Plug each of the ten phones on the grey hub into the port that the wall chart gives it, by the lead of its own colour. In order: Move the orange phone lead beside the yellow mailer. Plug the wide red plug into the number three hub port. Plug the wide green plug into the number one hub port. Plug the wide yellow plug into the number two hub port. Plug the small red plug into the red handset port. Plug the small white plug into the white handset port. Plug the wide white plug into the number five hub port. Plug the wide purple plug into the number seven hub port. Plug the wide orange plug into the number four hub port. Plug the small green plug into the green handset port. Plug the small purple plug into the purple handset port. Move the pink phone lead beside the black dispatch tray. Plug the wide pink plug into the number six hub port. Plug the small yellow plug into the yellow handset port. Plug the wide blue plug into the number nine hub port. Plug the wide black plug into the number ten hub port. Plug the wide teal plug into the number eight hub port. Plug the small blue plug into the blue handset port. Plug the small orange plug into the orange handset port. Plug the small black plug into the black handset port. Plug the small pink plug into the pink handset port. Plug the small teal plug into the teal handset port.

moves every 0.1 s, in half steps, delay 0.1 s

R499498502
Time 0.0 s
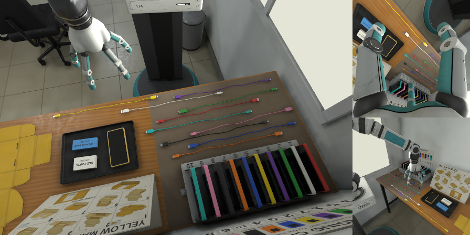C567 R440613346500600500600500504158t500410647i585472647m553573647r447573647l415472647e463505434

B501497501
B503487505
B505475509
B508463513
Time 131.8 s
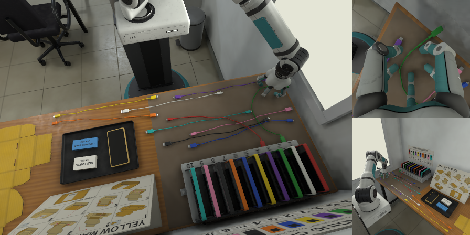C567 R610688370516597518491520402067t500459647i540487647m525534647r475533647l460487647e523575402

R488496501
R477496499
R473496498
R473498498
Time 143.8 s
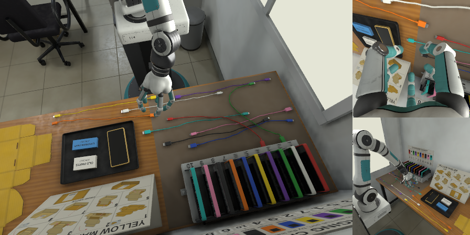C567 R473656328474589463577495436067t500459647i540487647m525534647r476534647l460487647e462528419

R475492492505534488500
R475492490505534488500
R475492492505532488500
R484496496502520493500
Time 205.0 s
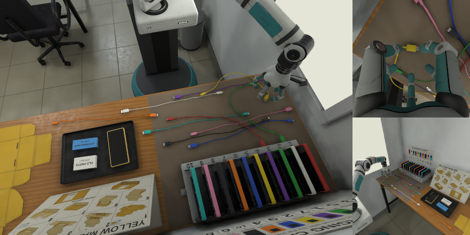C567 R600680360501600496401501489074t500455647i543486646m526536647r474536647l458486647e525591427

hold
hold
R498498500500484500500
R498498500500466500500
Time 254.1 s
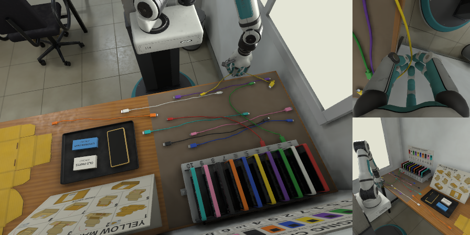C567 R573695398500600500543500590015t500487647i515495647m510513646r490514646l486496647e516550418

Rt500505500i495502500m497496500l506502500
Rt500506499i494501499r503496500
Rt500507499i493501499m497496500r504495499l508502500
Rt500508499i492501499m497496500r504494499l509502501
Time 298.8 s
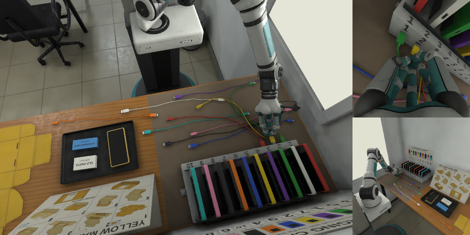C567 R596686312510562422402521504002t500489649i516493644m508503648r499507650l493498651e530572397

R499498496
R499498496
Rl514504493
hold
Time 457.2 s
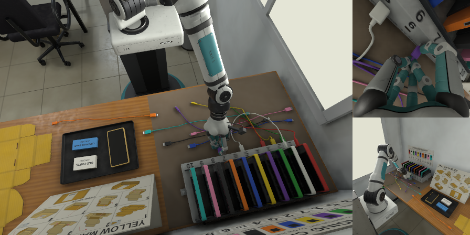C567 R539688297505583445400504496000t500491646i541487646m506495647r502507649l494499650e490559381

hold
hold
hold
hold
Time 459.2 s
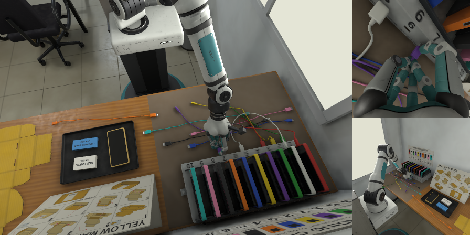C567 R538688297505583444400504496000t500491646i540487646m506495647r502507649l494499650e490559381

R497506495487500497500
R499504496
R501500496498500499500
hold
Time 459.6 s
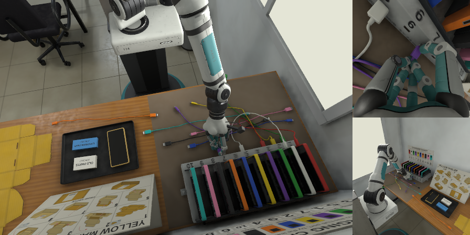C567 R538689297507579439400505495000t500491646i540487646m506495647r502507649l494499650e491559381

hold
hold
hold
hold
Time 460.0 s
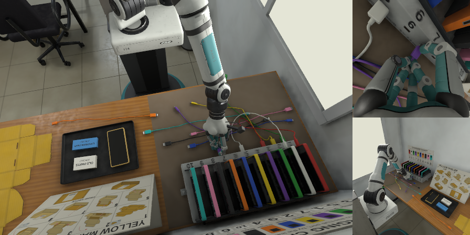C567 R538689297507579439400505495000t500491646i540487646m506495647r502507649l494499650e491559381

hold
hold
hold
hold
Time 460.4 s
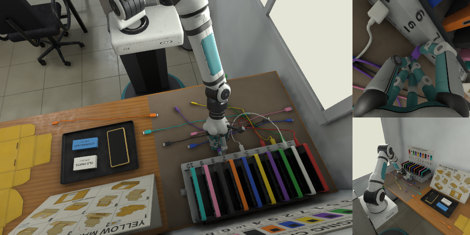C567 R538689297507579439400505495000t500491646i540487646m505495647r502507649l494499650e491559381

hold
hold
hold
hold
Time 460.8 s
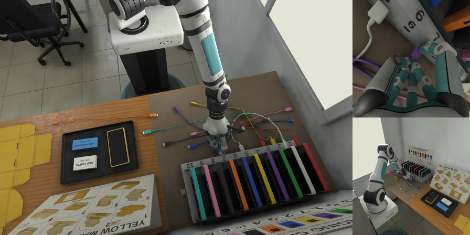C567 R538689297507579439400505495000t500491646i540487646m505495647r502507649l494499650e491559381

hold
hold
hold
hold
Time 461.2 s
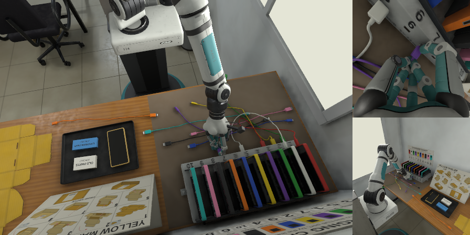C567 R538689297507579439400505495000t500491646i540487646m505495647r502507649l494499650e491559381

R499500496493502498500t500511494i489503497m486492492r508480489l520505489
R499498496487502497500t500513493i485505496m484490489r510477486l523506486
R499498496484500496500t500513492i485505495m483489488l524506485
R501496496482500494500t500514492r510476485
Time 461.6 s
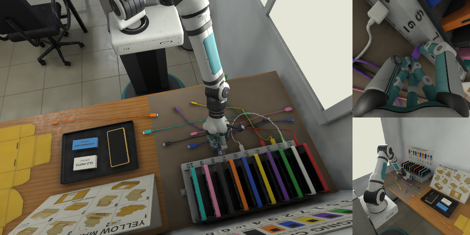C567 R538689297507575434400506495000t500491646i540487647m506496647r502507649l495500650e492560381

R501494498482500494500
R503496497483500496500t500511494i494502498m485492491r507480489l519505489
R503496495483500496500t500507496i502499501m488497495r504485492l514503492
R503494495483500496500t500508496i502499501m488496494r504484492l516503492
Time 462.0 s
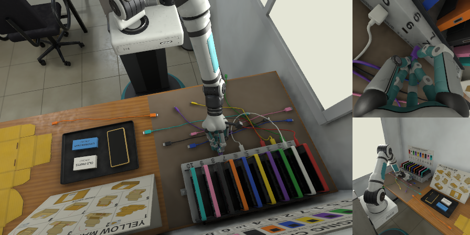C567 R539689297509567426400508495000t500491646i532490643m506496647r502507649l494500650e494561381

R503494497483500496500t500509495i501499501m487494493r505483491l518504491
R503492497484498496500t500510495i498500500m486493493r506482490l519504490
R503492495489498497500t500502500i504499503m496507502r497495499l503499499
Rt500505500i501500503r498493499l503499499
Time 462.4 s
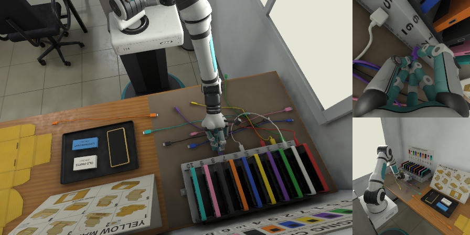C567 R539689297511559420401509493001t500490647i532489644m507496647r503507649l495500650e496563381

Rt500507499i500500502r498493498
Rt500509498i496501500
Rt500510498i495501500
Ri495501500
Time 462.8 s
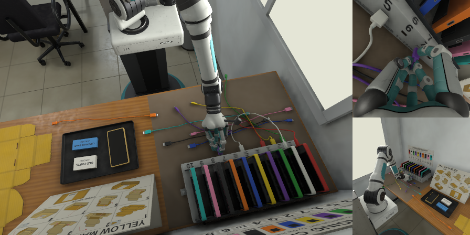C567 R539688296511557419401509493001t500492649i533489646m506501649r499510651l492501651e496563381

Rt500508498i496501500r500492498
R499498502500500500500i495502500
Rt500509496i496502499m492496497r503488495l510499496
Rt500512494i492503497m489491494r507483492l515500493
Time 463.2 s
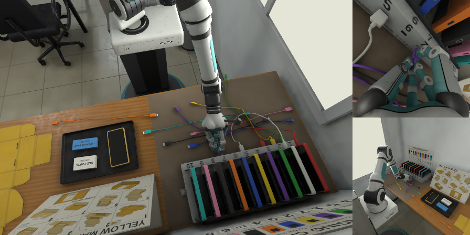C567 R539688296511558419401509493001t500494650i529490647m507504650r497511652l491502651e496563381

Rt500512494
Rl515500493
hold
Ri493503497
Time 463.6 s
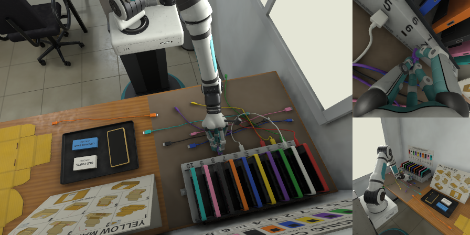C567 R539688296511557419401509493000t500494650i528490647m507502650r498510651l492501651e496563381

Rm489492494
hold
hold
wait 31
R498498500501500494500
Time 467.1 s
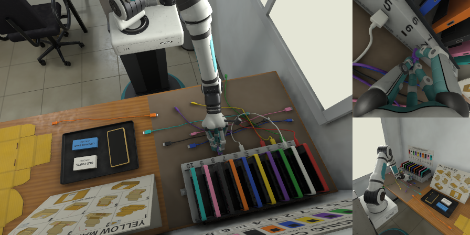C567 R539688296511557419401509493000t500494650i528490646m507502650r498510651l492501651e496563381

R500498500503500489500
R500500500503500487500
R502500500502500485500
R502500500503500487500
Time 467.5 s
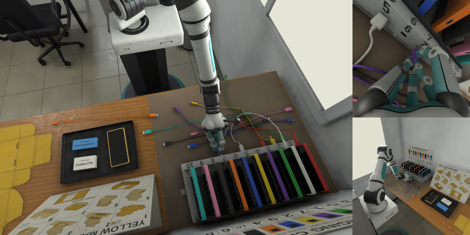C567 R540688296515558420401516493000t500494650i528490646m507502650r498510651l492501651e495563381

R500498500503500487500
R500500500
hold
hold
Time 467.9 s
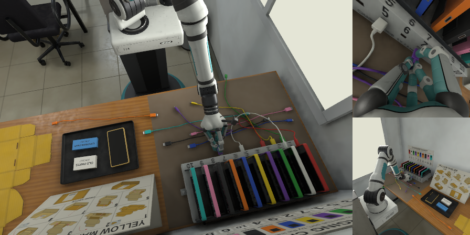C567 R540689296520557421403525494000t500494650i528491646m506502650r499510651l492501651e495562380

hold
hold
R500498498501500498500
R499498496
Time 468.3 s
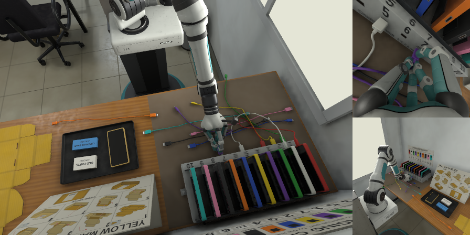C567 R540689296520557421403525494000t500494650i528491646m506502650r499510651l492501651e494562380

R499500494501500498500
R501500494
R502500493501498498500
R502500491501498496500
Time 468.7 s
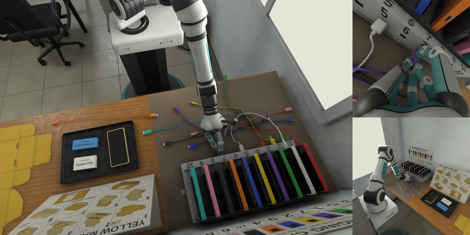C567 R540689296521558421404527494000t500494650i528491646m506502650r498510651l492501651e494562379

hold
R502500493500500500500
hold
hold
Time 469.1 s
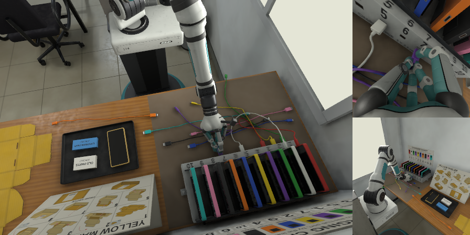C567 R540689296522557421404528494000t500494650i528491646m506502650r498510651l492501651e494563379

R502500491
R501500489
R501500489
R503500487
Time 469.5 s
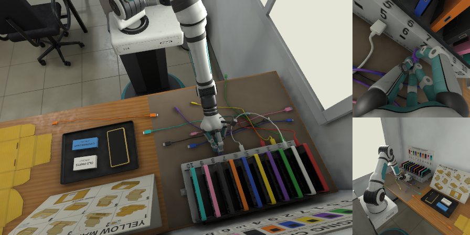C567 R540689295522557421404528494000t500494650i528491646m506503650r498510651l492501651e494563379

hold
R503500487
hold
R503500487
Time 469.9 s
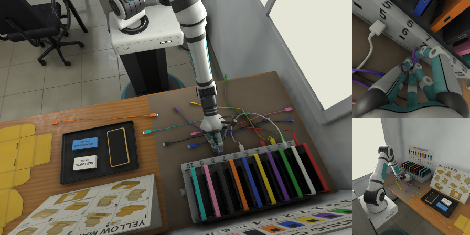C567 R540689295522557421404528494000t500494650i528491646m506503650r498510651l492501651e494563379

hold
hold
R505500486
R507500486
R509500485
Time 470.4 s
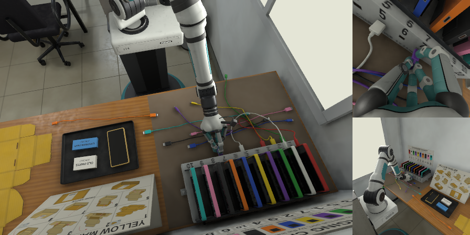C567 R540689295522557421404528494000t500494650i528491645m506503650r498510651l492502651e494563379

R509500485
hold
hold
hold
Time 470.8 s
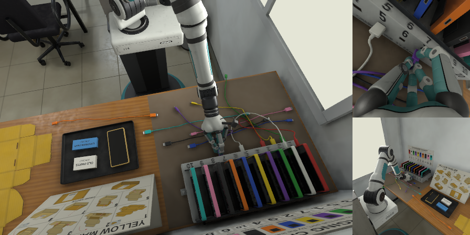C567 R541689294522557421404528494000t500494650i529492646m506503650r498510651l492501651e494563379

R503498497t500508496i495501499m493495496r504488495l511500496
R500498502t500491500i501498500m503509501r494502499l494494500
R499498504t500473499i508496501m513524501r483517499l476489500
R498496509t500466497i511495501m518530499r479523496l469486497
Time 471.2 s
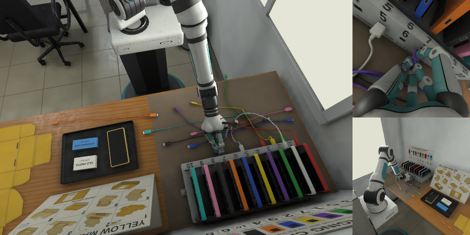C567 R541689295522557421404528494003t500490650i529491646m505503650r496512652l491500651e494563379

R497496511i510496501m522533496r478524495l466487497
R495500514t500486497m516522494r478523495l467489494
R494502518m507509497r478521497l469491495
R494498524m501501500r478520498l471493496
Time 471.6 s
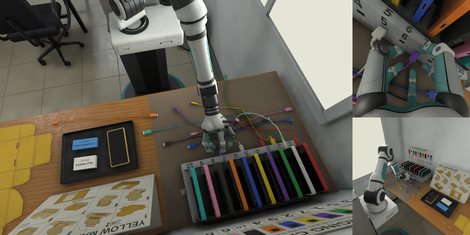C567 R541686295522557421404528494056t500460647i539487647m523533646r487524643l473489644e494561380

R492490533r479518501l474495500
R489482540r481515502l478498501
R488472542r485510503l483500503
R489460538r491504503l491501503
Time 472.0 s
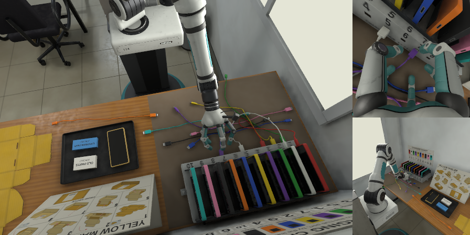C567 R540682301522558421404528494076t500458647i540487647m525534646r467543643l447483642e491556386

R491452531r505493504l506503505
R494452524r512489503l516504504
R495470514r513489502l517503503
Rl513502501
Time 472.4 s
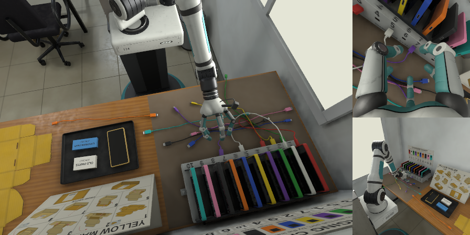C567 R539673307522557421404528494073t500458647i540487647m524534646r469539647l451486647e487549392

R498498500r504496500
hold
hold
hold
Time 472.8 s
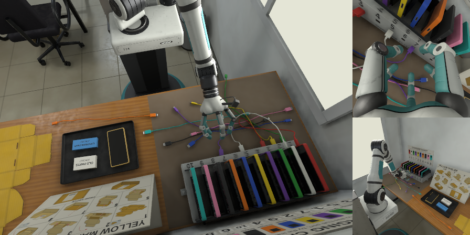C567 R539673307522558421404528494068t500458647i540487647m524534646r475534647l460487647e487549392

hold
R504506491496506499500t500503500i497501500m499498501r502497500l504501500
R512516481492512500500t500506500i493502500m497496501r504494500l507502500
R515520478490514502500t500510500i490503500m495493501r506492500l510503500
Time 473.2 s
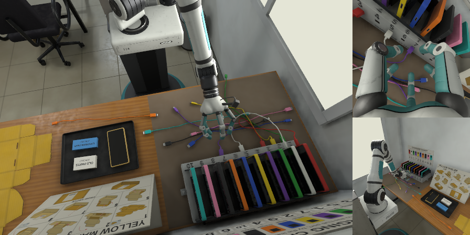C567 R539673306521556420404528495067t500459647i540487647m524534646r475533647l461487647e488550391

R513518476490512502500t500511500i489504500m494491500r507491500l511504500
R509518479492510500500t500511500i489504500m493490500r507490500l511504500
R508522482494508499500t500511500i489504500m493490500r507490500
R506526484t500505500i494502499m496495499r504495499l506502499
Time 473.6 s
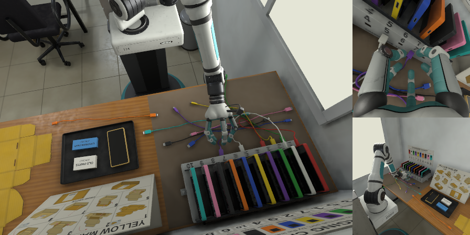C567 R543679300512551415404527503041t500473647i527491647m517524647r483523647l474491647e497559386

R503526487t500505500i495502499m496495499r503496499l505502499
R500520490t500505498i493502497m495494497r505494497l509503497
R499514494t500502500i499500500m499499500r501499500l502501500
Rt500502499i497501499m499498499r502498499l503501499
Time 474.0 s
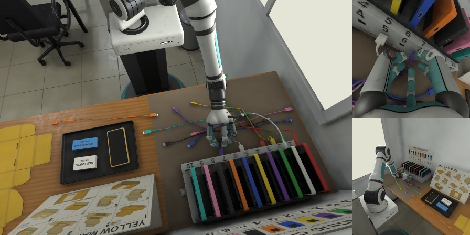C567 R543684297511550414404527504025t500480646i520494646m512517646r488516646l481494646e499564383

R498500500t500499501i501500501m501501501r499502501l498499501
Rr498502502
Rm500500501
Rr498501501
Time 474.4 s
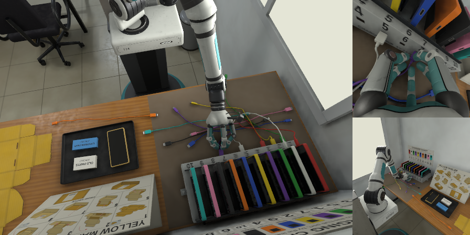C567 R543685297511550414404527504026t500479647i520494646m513518646r488517647l480494646e499564383

Rr499500500
Rr500499499
hold
Rt500501500r501499500
